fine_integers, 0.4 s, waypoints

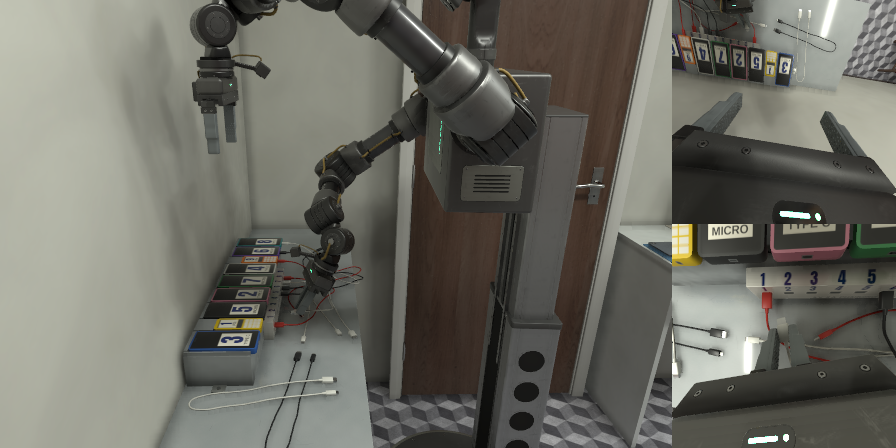R 458 -10 862, 48 15 -87, 30 -95 0, 15. L 571 182 1339, 0 0 -100, 0 100 0, 110. Base. Camera 299 1087 1502, 5 -94 -34, -100 -6 0
45788,-1047,86179,-29268,-4439,-7806,1487,57143,18248,133932,-3,-31397,-5,11000,0,0,0

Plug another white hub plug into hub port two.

48749,-1004,84223,-30108,-1147,-8028,0,57139,18248,133925,-5,-31414,3,11000,-2,0,-2
